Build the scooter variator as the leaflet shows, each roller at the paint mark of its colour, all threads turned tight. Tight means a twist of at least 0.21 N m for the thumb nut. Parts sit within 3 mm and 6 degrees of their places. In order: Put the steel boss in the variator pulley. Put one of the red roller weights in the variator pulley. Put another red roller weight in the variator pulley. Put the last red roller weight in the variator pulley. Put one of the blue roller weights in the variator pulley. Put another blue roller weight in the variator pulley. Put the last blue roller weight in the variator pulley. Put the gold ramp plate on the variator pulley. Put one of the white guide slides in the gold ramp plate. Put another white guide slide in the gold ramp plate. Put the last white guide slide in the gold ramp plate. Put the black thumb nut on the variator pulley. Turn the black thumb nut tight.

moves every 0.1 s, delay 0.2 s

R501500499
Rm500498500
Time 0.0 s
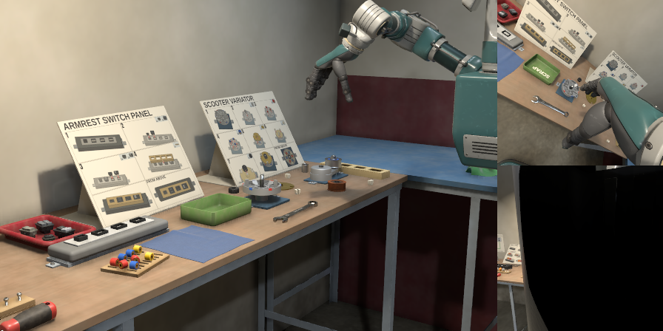C512 R552544687500600500418499558096t515488623i521606624m504606625r487607622l472604602e614504745

Ri498500500m500481499r500489501l500498501
Ri496500500m500456485r500458494l502476507
Ri495500500m502444462r502436467l506446496
Rm502458456r503448447l507439468
Ri498500500m502482468r502476456l504462454
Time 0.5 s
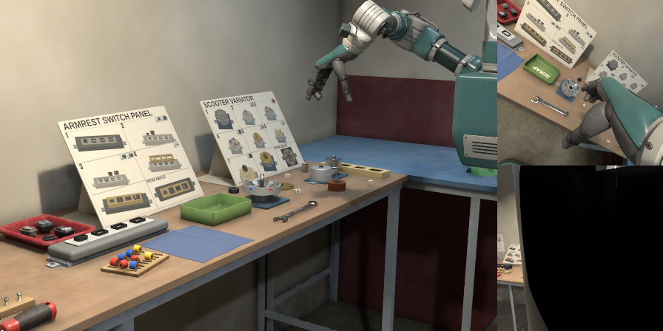C512 R552544687500600500418499558081t515488623i517606624m504562610r488563614l474578609e614505745

Rl502488463
Rm500499494l500500483
Ri500499500m500500496r500501495l501500494
R500496498t500506501i500494501
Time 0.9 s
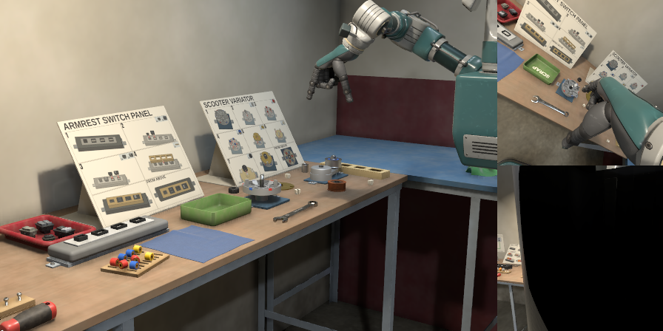C512 R552544687500600500418499558072t515488623i516605624m506544578r490539570l478539562e614504745

R500490498t500511501i499489501e504491497
R500490498t500512501i499485501e505490497
R501494499t500513500i500486500
Rt500513500i500487500
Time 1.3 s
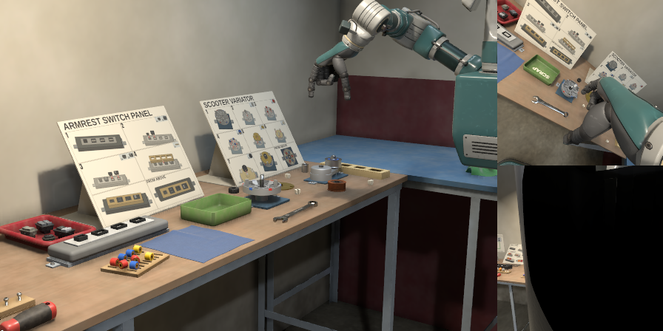C512 R552542687500600500418499558056t515498624i515594625m506544575r490540566l479539559e615502744

Rt500513500i500488500
Rt500513500i500488500
Rt500511500i500495500
Rt500498500
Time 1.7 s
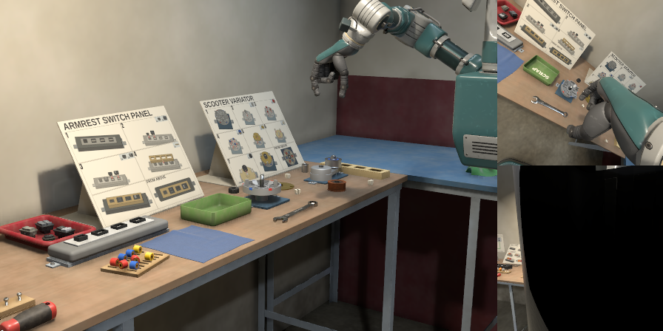C512 R552541687500600500418499558033t515513624i515578625m506544575r490540566l479539559e615501744

R501500498t500506499i501491499m500500498r500500499l500500499
Rt499500500i500497500m500500499r500500499l500500501
Rt500504500r501500500l500500501
R500500498t500508499i500494499r500500499l500501500
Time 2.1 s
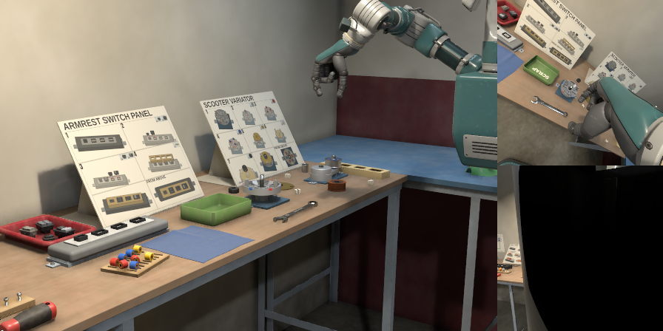C512 R552541687500600500418499558023t515519624i516571625m506544573r490540566l479539559e615501744

Rt502517497i502484496m500500497r500500497l501500497
R500499498t500500501i500502500m500500501r499500500l501500500
R501494498t500494501r500500501l500500501e500495500
R501486499m500500502r500500502e500487500
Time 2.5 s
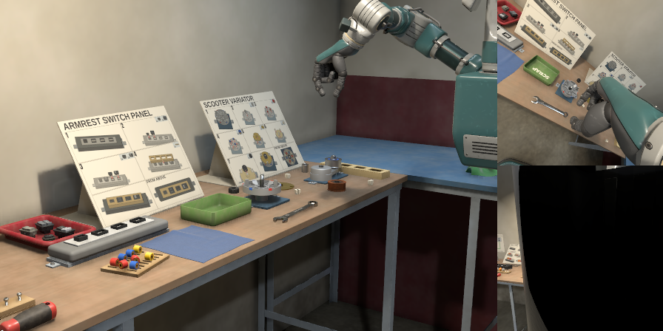C512 R552541686500600500418500558008t516529623i517562623m506544572r490540564l479539558e615501744

R501479499i499504501e500480500
R500474499e501477500
R500474498e500477499
R501476498e500478500
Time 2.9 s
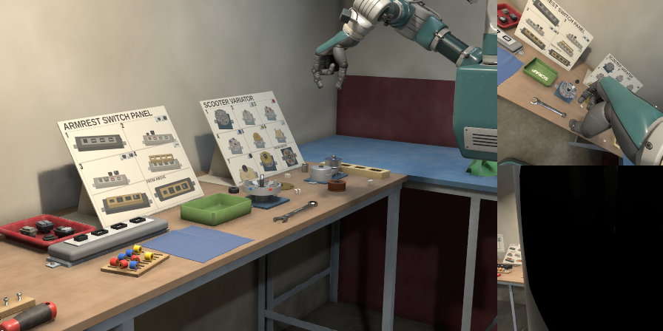C512 R552533687500600500418499558023t515520624i515574626m506544574r490540566l478539560e615494744

R501478499e500479500
R501480499e500480501
R500483499e499481501
R500489499e498485502
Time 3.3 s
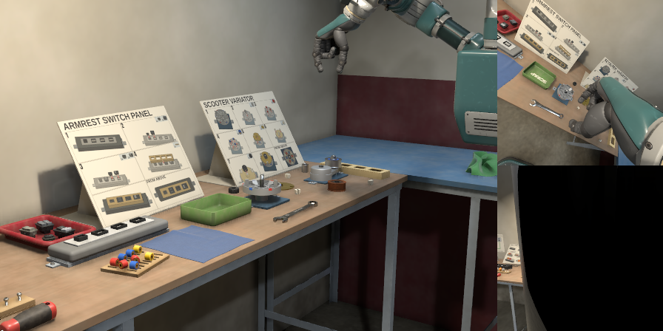C512 R552524686500600500418499558023t515520624i515574626m506544574r490540566l478539560e615485743

hold
hold
hold
R501498498
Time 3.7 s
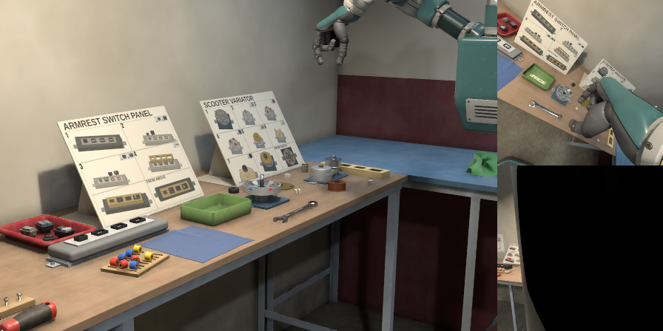C512 R552521687500600500418499558023t515520624i515574626m506544574r490540566l478539560e615481744

hold
B503500500
B512500502
B524501504
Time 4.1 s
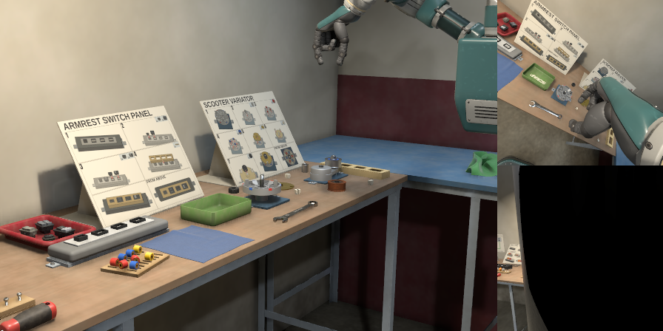C512 R552521686500600500418499558023t515520624i515574626m506544574r490540566l478539560e615481744

B533501506
B536501506
B531501505
B518501502
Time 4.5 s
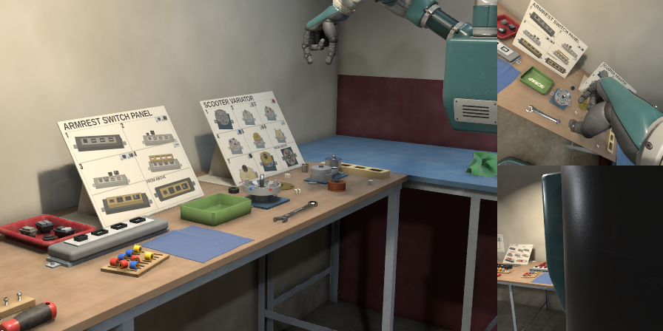C512 R543521691499600500418499557023t515520624i515574626m506544574r490540566l478539560e607481748

hold
hold
hold
hold
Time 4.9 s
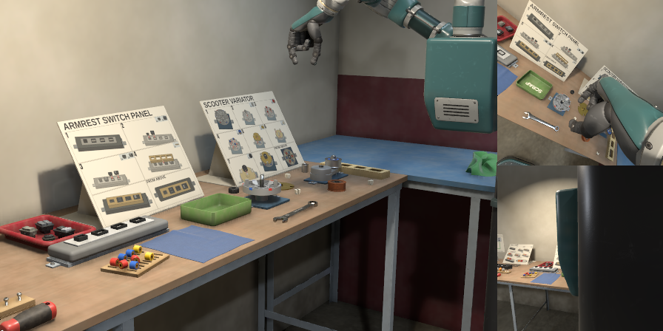C512 R538521693499600500417499556023t515520624i515574626m506544574r490540566l478539560e600480752

hold
hold
hold
hold
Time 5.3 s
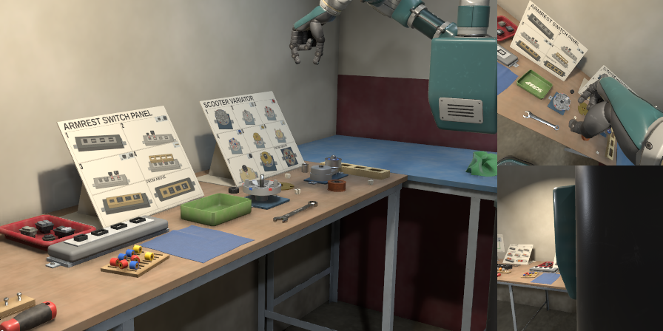C512 R537521694500600500417500556023t515520624i515574626m506544574r490540566l478539560e600481752

hold
hold
hold
R500501498499500500500
R501502496497500500500
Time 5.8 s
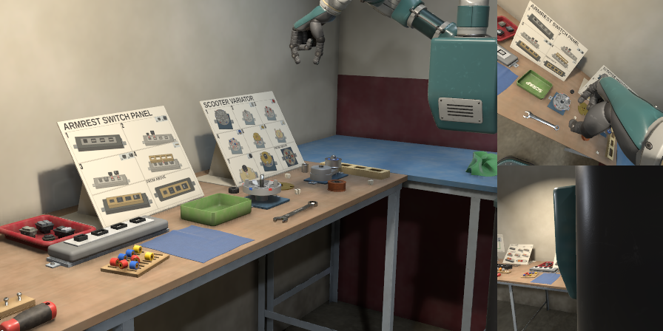C512 R538521694500600500417499556023t515520624i515574626m506544574r490540566l478539560e600481752

R501504493495501500500e500502502
R501506490492501499500e501501502
R501507486489502499500e500503503
R502508483485502499500e500505505
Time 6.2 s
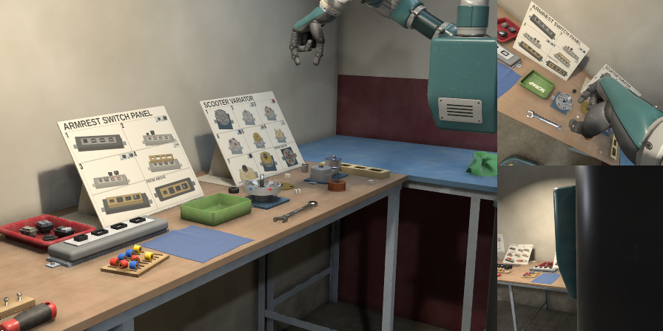C512 R538522692500600495418503557023t515520624i515574626m506544574r490540566l478539560e600481753

R503510479482503498500e501506507
R504510477479505497500e501507507
R505509473476506496500e501508508
R506507471473507495500e502508509
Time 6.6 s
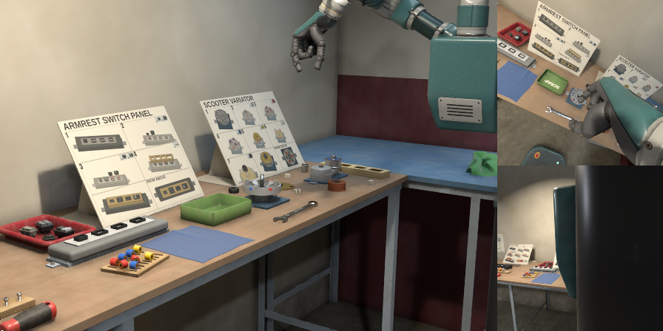C512 R539526684502596473420518557023t515520624i515574626m506544574r490540566l478539560e600483755

R506504469471509493500e502509510
R506500468468512491500e502511510
R507496467465514489500e502512511
R506491468463516486500e503513512
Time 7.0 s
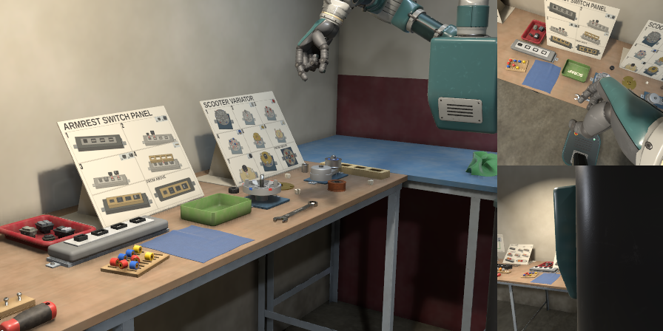C512 R541528671505578437430547553023t515520624i515574626m506544574r490540566l478539560e601487758

R504486470461518483500e503513512
R501482474460520480500e504513512
R498476479458521478500e505515514
R494473486456523475500e505517514
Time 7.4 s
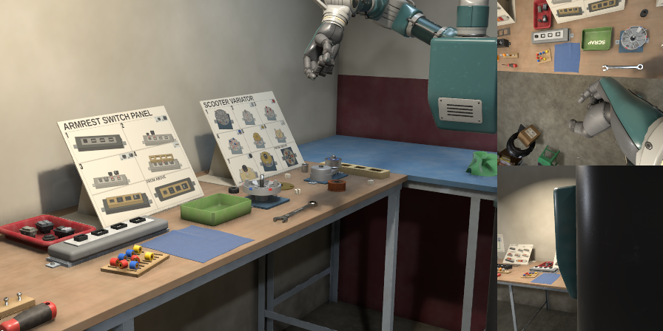C512 R543522657498534406455584531023t515520624i515574626m506544574r490540566l478539560e602491763

R488471494455524471500e505518514
R483472503455525468500e505518513
R477474513454525466500e505520513
R473479522453526465500
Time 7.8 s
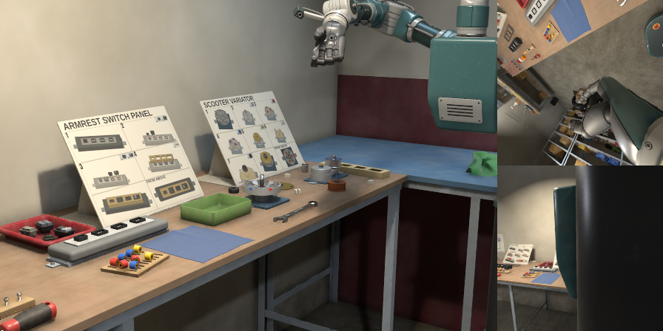C512 R538508652468480408495598481023t515520624i515574626m506544574r490540566l478539560e604497768

R470486532452526463500
R469495540451527463500
R468505548450527463500
R470516554450528464500e508521512
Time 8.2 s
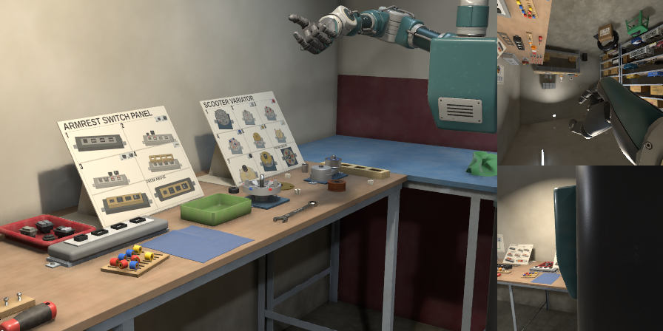C512 R525499665422461451521558421023t515520624i515574626m506544574r490540566l478539560e607503773

R474527559451529465500e509519511
R481536561452530466500e510516510
R488545562452531468500e510518510
R497553562454533470500e510517509
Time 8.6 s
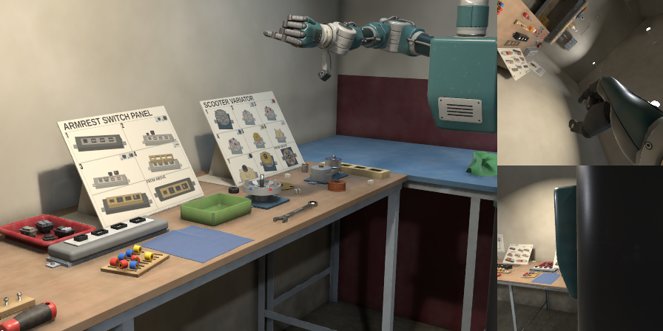C512 R511508690400496506494485401023t515520624i515574626m506544574r490540566l478539560e611511778

R506559561456535472500e511516509
R516564562457538474500e513515509
R526566563458541477500e517513510
R533563561461543480500e519513511
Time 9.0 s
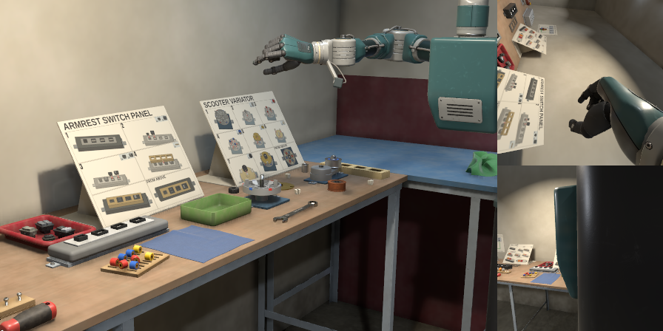C512 R511533718422553533439444444023t515520624i515574626m506544574r490540566l478539560e616518782

R538557557465543483500e518511509
R541550551469542487500
R543545546474541490500e520509509
R545541542478540492500e520504508
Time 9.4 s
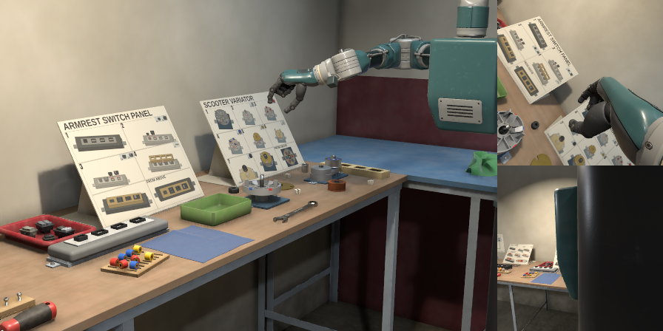C512 R526560744462588527413456521023t515520624i515574626m506544574r490540566l478539560e624524787

R544534537482539493500e519502507
R545530532485537494500e519506506
R543526527488534495500e518506505
R542522523491531495500e517506504
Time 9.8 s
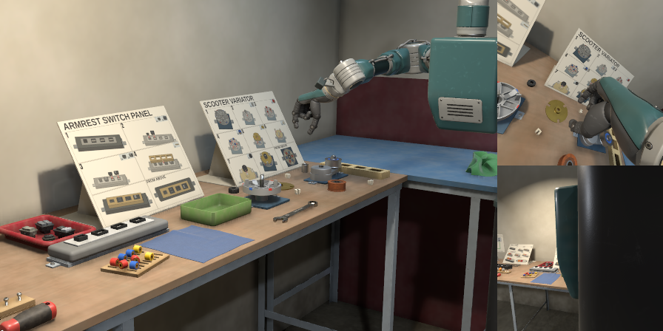C512 R545578761484598511438481576023t515520624i515574626m506544574r490540566l478539560e633526790

R539518519493529495500e514504503
R536516516495526496500e514503503
R532513513497523497500e512504502
R528509510499519497500e511504502
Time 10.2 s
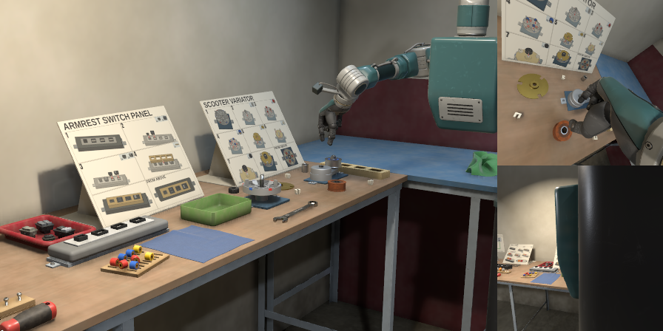C512 R562588770494600502476496597023t515520624i515574626m506544574r490540566l478539560e640528791

R524507508499516497500e508501501
R519505505499512497500
R514503503500509498500
R509502502500506498500
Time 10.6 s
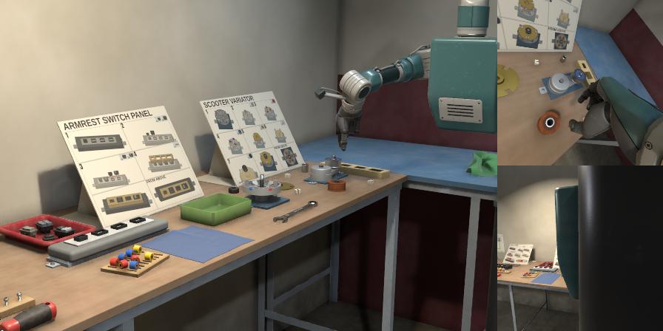C512 R574592775498600500503500600023t515520624i515574626m506544574r490540566l478539560e644529792

R505501500500503499500
hold
hold
hold
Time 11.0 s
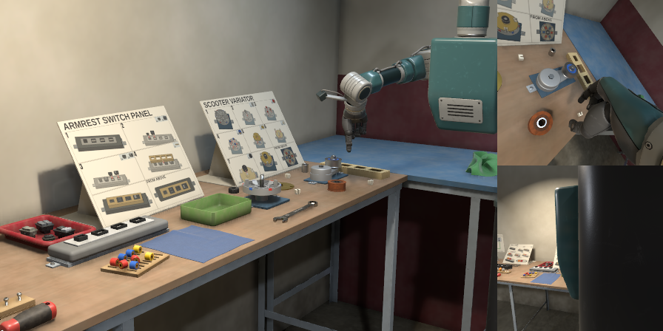C512 R577593776500600500510500600023t515520624i515574626m506544574r490540566l478539560e645530792

R494500509
R488501521
R481502533
R476503542e494498499
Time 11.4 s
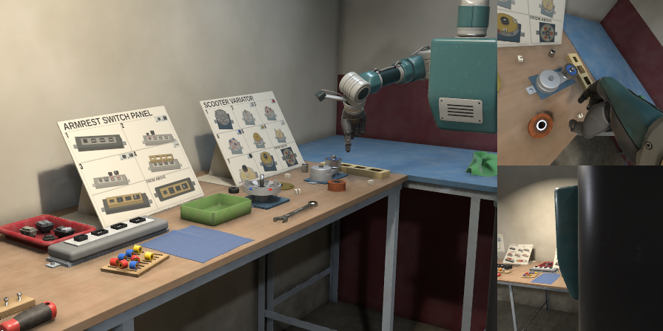C512 R574593781500600500510500600023t515520624i515574626m506544574r490540566l478539560e645530792

R472503548e492497499
R471502551e488498498
R471503551e484500497
R471503552
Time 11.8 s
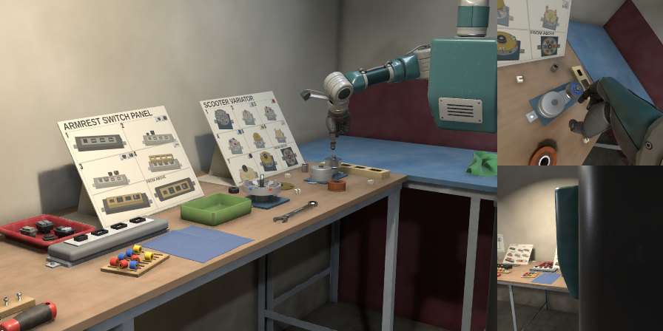C512 R563595800501600499510501600023t515520624i515574626m506544574r490540566l478539560e641529791

R471504551
R473507549
R477517540
R483524530e472514488
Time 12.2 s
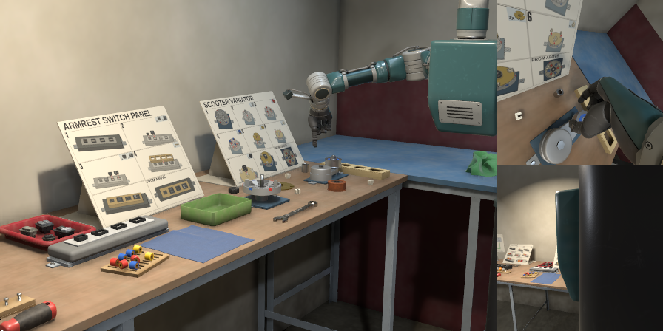C512 R551597822501600499510501600023t515520624i515574626m506544574r490540566l478539560e631531789

R490525516
R496520505
R500513499
hold
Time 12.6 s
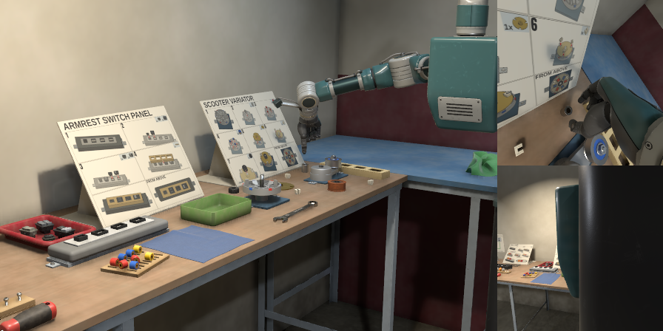C512 R546607830501600499510501600023t515520624i515574626m506544574r490540566l478539560e623536785

hold
hold
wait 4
R501505501
R502511505
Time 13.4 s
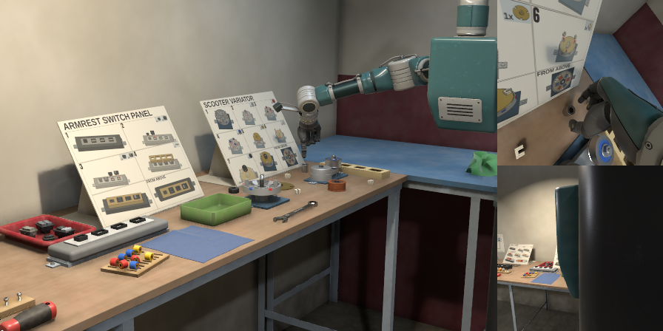C512 R546608830500600500510500600023t515520624i515574626m506544574r490540566l478539560e623537785

R502517505
R502519504
R501518501
R500512499
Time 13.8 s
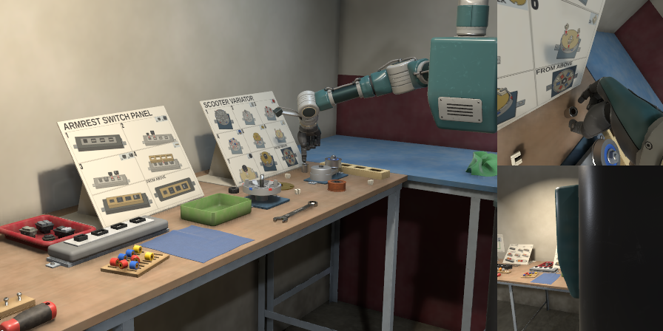C512 R547615833500600500510500600023t515520624i515574626m506544574r490540566l478539560e621541783

R500506498
hold
hold
hold
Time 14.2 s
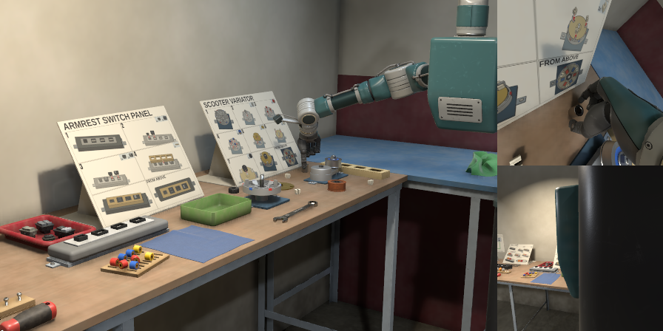C512 R546619833500600500510500600023t515520624i515574626m506544574r490540566l478539560e620543782

Rt500506500i500494500
Rt499511500i500488500
Rt500512500i501488500
Rt500503500i500496499
Rt501506498i501492497m500500497r500500498l500500498
Rt501507498r500500497l501500497
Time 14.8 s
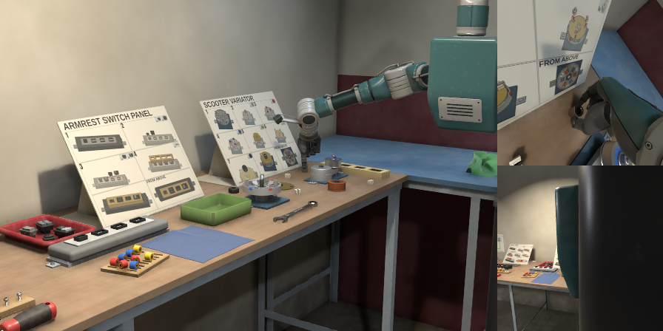C512 R546619833500600500510500600009t515529625i515564626m506544574r490540566l478539560e620543782

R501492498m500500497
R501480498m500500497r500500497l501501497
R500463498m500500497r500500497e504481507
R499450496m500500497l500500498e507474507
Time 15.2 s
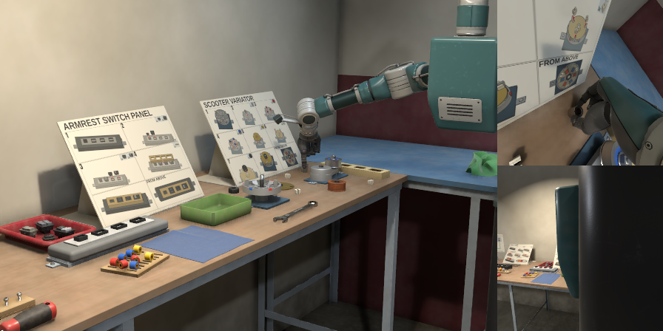C512 R546617833500600500510500600009t515529624i516563625m506544571r490540563l479539557e621541783

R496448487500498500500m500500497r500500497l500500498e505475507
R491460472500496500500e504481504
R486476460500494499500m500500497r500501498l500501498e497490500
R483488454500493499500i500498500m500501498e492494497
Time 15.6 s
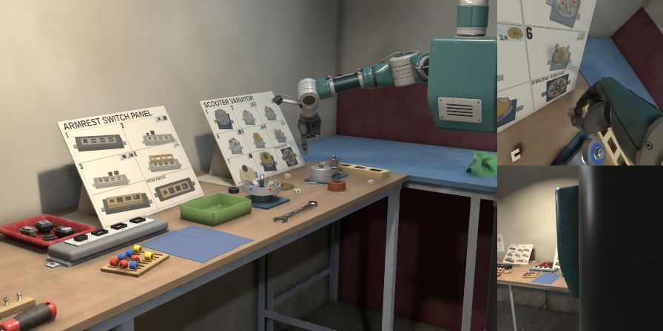C512 R545598830500600500508500600004t515532624i516560624m506544567r490540560l479540554e625531786

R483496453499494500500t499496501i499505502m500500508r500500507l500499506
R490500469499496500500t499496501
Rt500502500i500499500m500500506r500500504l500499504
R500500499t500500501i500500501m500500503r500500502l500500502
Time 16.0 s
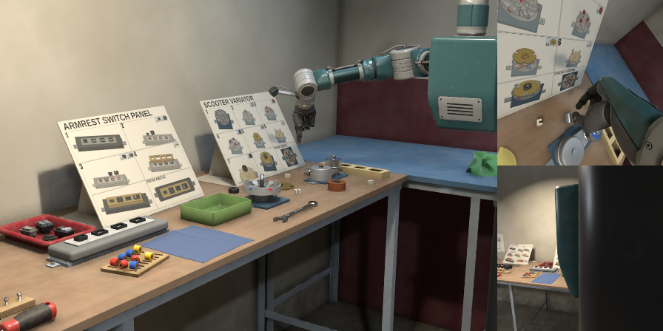C512 R539593811500600500499500600002t516534623i516559624m506544569r490540562l479540556e622529785

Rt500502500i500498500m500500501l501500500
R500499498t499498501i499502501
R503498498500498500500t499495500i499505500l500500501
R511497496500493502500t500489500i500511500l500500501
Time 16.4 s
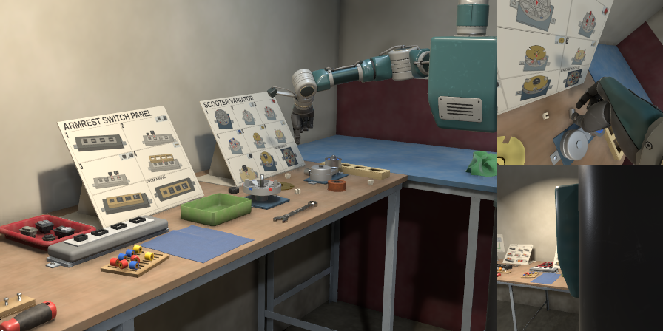C512 R539594811500600500498500600002t515534624i516560625m506544574r490540566l479539559e622529785

R522496495499487504500t500489500i500511500
R534494493497480506500
R541493490495476507500
R544492488494473507500
